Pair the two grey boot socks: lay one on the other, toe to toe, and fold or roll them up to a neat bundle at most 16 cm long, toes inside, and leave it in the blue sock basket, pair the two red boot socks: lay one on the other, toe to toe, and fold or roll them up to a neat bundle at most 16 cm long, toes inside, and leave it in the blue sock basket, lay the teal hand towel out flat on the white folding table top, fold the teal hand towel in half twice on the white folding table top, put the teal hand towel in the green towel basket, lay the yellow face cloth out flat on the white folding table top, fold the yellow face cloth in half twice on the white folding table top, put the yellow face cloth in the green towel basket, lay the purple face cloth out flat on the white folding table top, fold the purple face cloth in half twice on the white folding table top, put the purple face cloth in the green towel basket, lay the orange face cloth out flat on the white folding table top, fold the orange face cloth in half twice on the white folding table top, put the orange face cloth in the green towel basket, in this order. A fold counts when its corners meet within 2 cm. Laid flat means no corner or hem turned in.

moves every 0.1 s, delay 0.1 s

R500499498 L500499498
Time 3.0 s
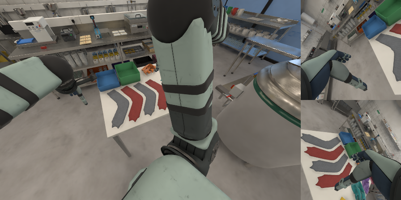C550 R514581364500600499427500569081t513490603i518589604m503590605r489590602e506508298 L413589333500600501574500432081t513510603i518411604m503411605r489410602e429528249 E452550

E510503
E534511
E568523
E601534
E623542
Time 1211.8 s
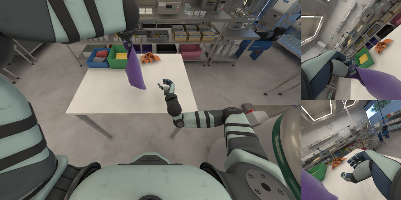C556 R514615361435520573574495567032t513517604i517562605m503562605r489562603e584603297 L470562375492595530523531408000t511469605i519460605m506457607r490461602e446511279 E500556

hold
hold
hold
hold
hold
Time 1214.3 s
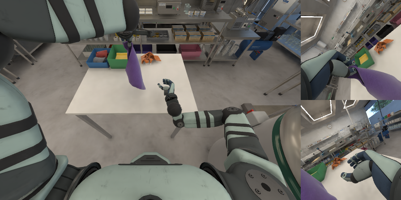C556 R514615361435520573574495567032t513517604i517562605m503562605r489562603e584603297 L470562375492595530523531408000t511469605i519460605m506457607r490461602e446511279 E500556

hold
hold
hold
hold
hold
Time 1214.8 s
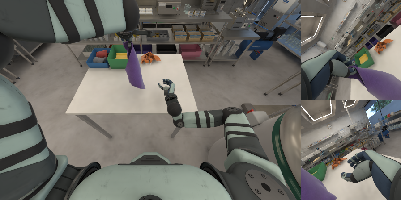C556 R514615361435520573574495567032t513517604i517562605m503562605r489562603e584603297 L470562375492595530523531408000t511469605i519460605m506457607r490461602e446511279 E500556

hold
hold
hold
hold
hold
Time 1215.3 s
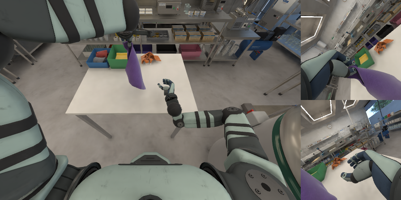C556 R514615361435520573574495567032t513517604i517562605m503562605r489562603e584603297 L470562375492595530523531408000t511469605i519460605m506457607r490461602e446511279 E500556

hold
hold
hold
hold
hold
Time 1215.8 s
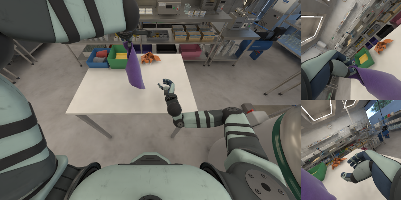C556 R514615361435520573574495567032t513517604i517562605m503562605r489562603e584603297 L470562375492595530523531408000t511469605i519460605m506457607r490461602e446511279 E500556

hold
hold
hold
hold
hold
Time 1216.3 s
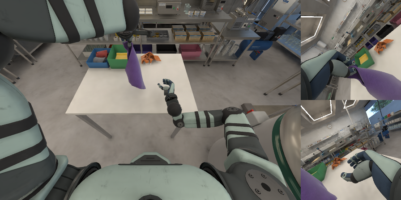C556 R514615361435520573574495567032t513517604i517562605m503562605r489562603e584603297 L470562375492595530523531408000t511469605i519460605m506457607r490461602e446511279 E500556

hold
hold
hold
hold
Le496504506
Le489508512
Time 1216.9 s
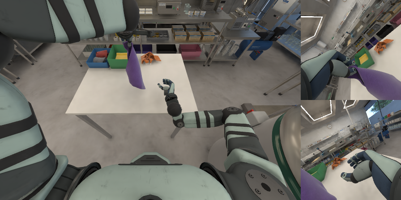C556 R514615361435520573574495567032t513517604i517562605m503562605r489562603e584603297 L470562375492595530523531408000t511469605i519460605m506457607r490461602e446511279 E500556

Le486510516
L499499499e486511517
L500499498e487512517
Rt500497500i500503500m500503500r500503500 L501499498e491512514
R499501499t500494500i500506500m500506500r500506500 L502499499500499500500e499508509
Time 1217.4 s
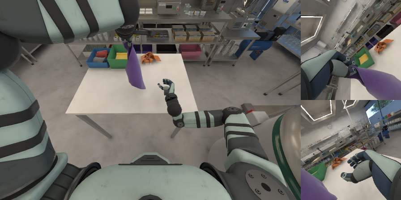C556 R514615361435520573574495567032t513517604i517562605m503562605r489562603e584603297 L470562375492595530524531408000t511469605i519460605m506457607r490461602e439515285 E500556

R498503501499500499500t500491500i500508500m500509500r500509500e503503497 L504497501500498500500
R497505502497499498500t500493500 L508495502501496500500
R497508504496499498500 L511494503501494500500
R497510505496499498500m500501500 L513493503501493501500
R497511505496499498500 L514493504501493501500
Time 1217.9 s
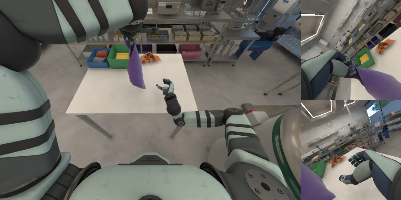C556 R513618363435524572573496568049t513508604i517570605m503571605r489571603e585603296 L473561376490595530529531410000t511469605i519460605m506457607r490461602e444517288 E500556

R497511505495499498500 L513493504502493500500m498510495
R496511505495499498500 L512493504502493500500
R496510504496499498500 L511493503501493500500
R497508504497499498500 L510494502501494501500t504479492
R498506502497499498500 L508495501501496500500
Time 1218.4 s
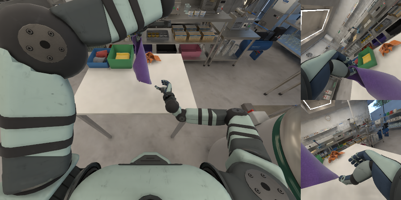C556 R512624366435531569572499569050t513508604i517570605m503571605r489571603e587602295 L480557379486594530540533415000t510469605i519460605m501458607r490461602e461522289 E500556

R498503500 L504497500501498500500
L500498499
hold
hold
hold
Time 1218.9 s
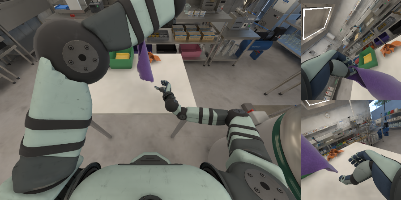C556 R511626367435534567572500570050t513508604i517570605m503571605r489571603e588603295 L483556379484594530543534416000t510468605i519460605m501458607r490461602e467524289 E500556

R499500499
hold
L497500498
hold
hold
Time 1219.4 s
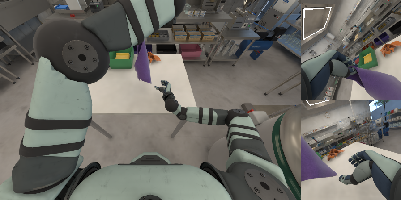C556 R511626367434534567572500570050t513508604i517570605m503571605r489571603e588603295 L483556379484594530543534416000t510468605i519460605m501458607r490461602e466524289 E500556

hold
hold
hold
hold
hold
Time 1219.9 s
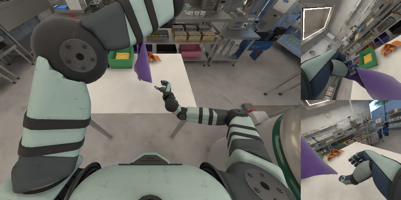C556 R511626367434534567572500570050t513508604i517570605m503571605r489571603e588603295 L482556379484594530543534416000t510468605i519460605m501458607r490461602e466524289 E500556

hold
hold
hold
hold
hold
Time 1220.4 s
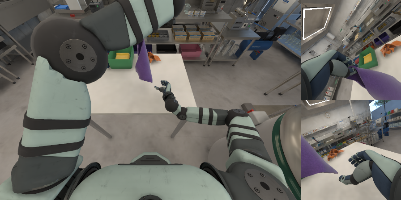C556 R511626367434534567572500570050t513508604i517570605m503571605r489571603e588603295 L482556379484594530543534416000t510468605i519460605m501458607r490461602e466524289 E500556

hold
hold
hold
hold
hold
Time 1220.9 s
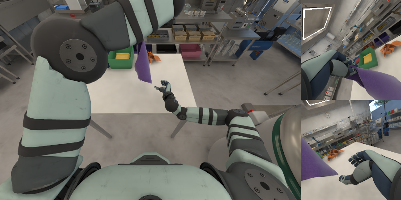C556 R511626367434534567572500570050t513508604i517570605m503571605r489571603e588603295 L482556379484594530543534416000t510468605i519460605m501458607r490461602e466524289 E500556

hold
hold
hold
hold
hold
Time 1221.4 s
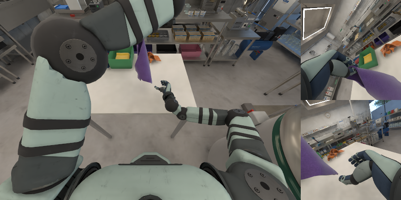C556 R511626367434534567572500570050t513508604i517570605m503571605r489571603e588603295 L482556379484594530543534416000t510468605i519460605m501458607r490461602e466524289 E500556

hold
hold
hold
hold
hold
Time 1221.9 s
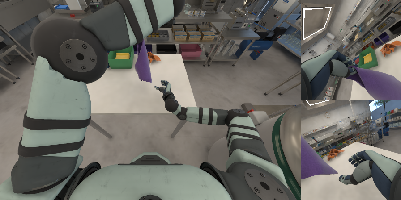C556 R511626367434534567572500570050t513508604i517570605m503571605r489571603e588603295 L482556379484594530543534416000t510468605i519460605m501458607r490461602e466524289 E500556

R499500499
R498502500
R496504502501500501500
R494506504502501501500
R493508506502501501500
R492508507502501502500
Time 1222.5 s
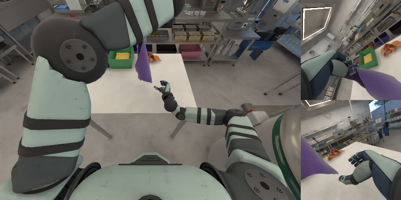C556 R510628369434533568572500569050t513508604i517570605m503571605r489571603e585604296 L482556379484594530543534416000t510468605i519460605m501458607r490461602e466524289 E500556

R492507507
R492504507502500501500
R491501507502500501500
R490501507501500501500
R491500508
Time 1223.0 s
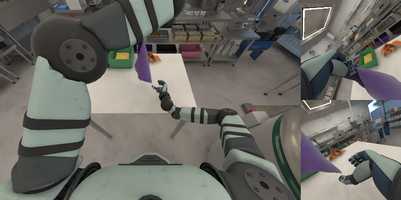C556 R506631373434529569572500569050t513508604i517570605m503571605r489571603e580606298 L482556379484594530543534416000t510468605i519460605m501458607r490461602e466524289 E500556

R491499509501500501500
R490499509
R489499508501500501500
R490500507
R491499506501500501500
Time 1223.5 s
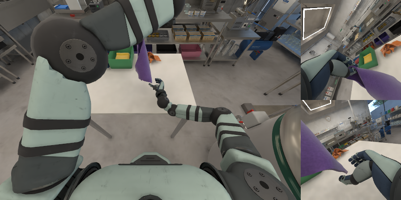C556 R502631379434527570573500569050t513508604i517570605m503571605r489571603e575607300 L482556379484594530543534416000t510468605i519460605m501458607r490461602e466524289 E500556

R494499504
R496499502
hold
hold
hold
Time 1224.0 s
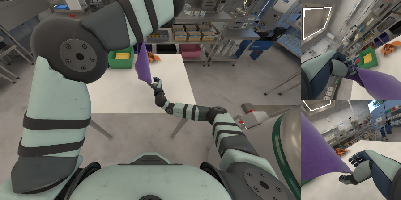C556 R499631381433526570573500569050t513508604i517570605m503571605r489571603e572608301 L482556379484594530543534416000t510468605i519460605m501458607r490461602e466524289 E500556

hold
hold
R500499500
Re499505498
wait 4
R498499501t500505500i500497500m500496500r500497500
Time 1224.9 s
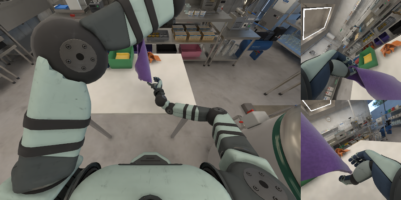C556 R499631381433526570573500569050t513508604i517570605m503571605r489571603e572609300 L482556379484594530543534416000t510468605i519460605m501458607r490461602e466524289 E500556

R497499503t500506500i500495500m500495500r500495500
R496498505m500495500
R496498505t500505500i500495500m500495500r500495500
R496498504t500504500i500495500m500495500r500495500
R496498504t500504500i500495500m500495500r500494500
